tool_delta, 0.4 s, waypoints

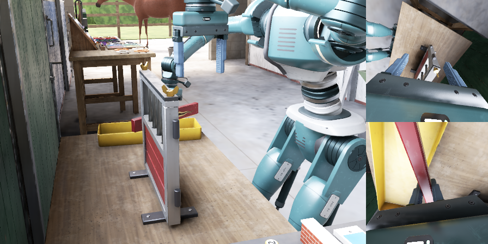R -71 436 1461, -10 99 -8, 70 1 -71, 22. L 36 137 813, 0 100 0, -89 0 -45, 90. Base. Camera 552, 0 30 95, 100 1 0

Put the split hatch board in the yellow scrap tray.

R493413506507500549479 L500500500 B500500500
